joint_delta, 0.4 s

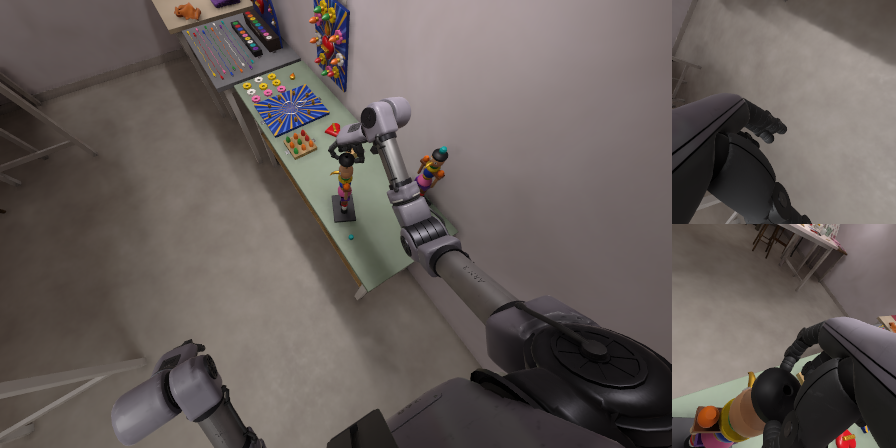R joints 40 13 79 37 -91 -37, 641 -295 340, 0 1 -100, 75 67 1, 31, tips 15 15 114, 23 77 114, 5 45 63, -12 43 56, -28 40 51. L joints -15 3 140 -10 -108 -12, 276 329 274, -34 28 -90, -93 1 36, 96, tips 15 12 123, 26 -105 124, 5 -106 125, -16 -106 122, -40 -102 103. Torso joints 625. Base. Head -28 66. Camera 213 -28 935, 36 -19 -91, -47 -88 0

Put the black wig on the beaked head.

R499500498501503498485t501504500i500497500m500500500r500499501l500499501 L500500500501500501500t500500500 B500500500
